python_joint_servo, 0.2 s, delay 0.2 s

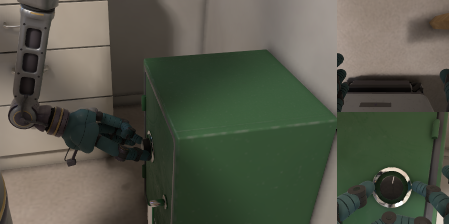R joints 66 98 4 72 69 -79 -97, 57 -709 311, -69 -59 -43, 70 -69 -19, 81, tips 0 -55 232, 37 117 235, 0 55 235, -37 -34 156. L joints -30 93 -19 89 12 8 107, 547 -76 376, 0 0 -100, 0 -100 0, 202, tips 0 120 232, 37 -117 234, 0 -117 234, -37 -117 234. Torso joints 5. Camera -555 145 1100, 43 -73 -53, -85 -53 3
right.servo_j([1.160, 1.715, 0.075, 1.256, 1.207, -1.377, -1.694])
right.gripper.move(0.081)
right.move_thumb(0.000, -0.055, 0.232)
right.move_index(0.037, 0.117, 0.235)
right.move_middle(0.000, 0.055, 0.235)
right.move_ring(-0.037, -0.034, 0.156)
left.servo_j([-0.516, 1.631, -0.332, 1.547, 0.202, 0.138, 1.876])
left.gripper.move(0.202)
left.move_thumb(0.000, 0.120, 0.232)
left.move_index(0.037, -0.117, 0.234)
left.move_middle(0.000, -0.117, 0.234)
left.move_ring(-0.037, -0.117, 0.234)
torso.move(0.005)

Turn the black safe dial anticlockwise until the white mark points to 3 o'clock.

right.servo_j([1.168, 1.739, 0.015, 1.379, 0.972, -1.440, -1.027])
right.move_thumb(0.000, -0.055, 0.231)
right.move_index(0.037, 0.116, 0.235)
right.move_ring(-0.037, -0.035, 0.156)
left.servo_j([-0.517, 1.631, -0.332, 1.549, 0.202, 0.137, 1.876])
